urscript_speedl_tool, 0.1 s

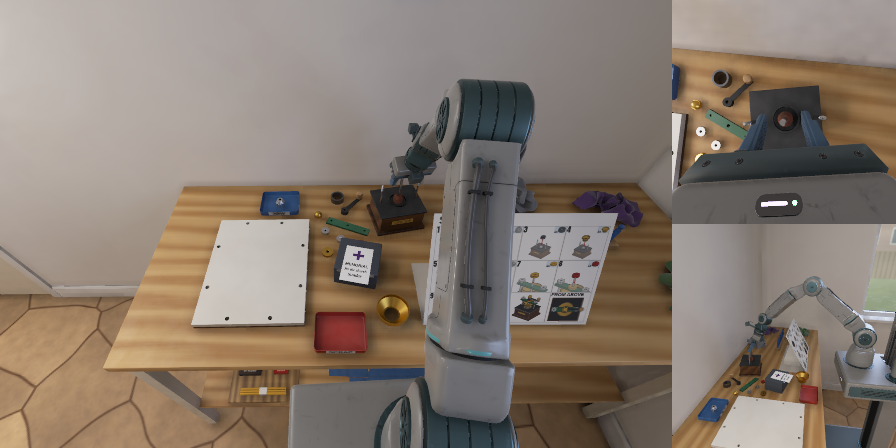R 198 634 731, -10 90 43, 98 1 21, 48. Base. Head -3 49. Camera 800, 0 75 66, 100 0 0

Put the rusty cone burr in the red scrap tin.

speedl(in_tool([-0.073, 0.003, 0.146, 0.00, 0.00, 0.00]), a=5)
rq_move(144)
set_base([0.000, 0.000, 0.00])
set_head([0.00, 0.00])
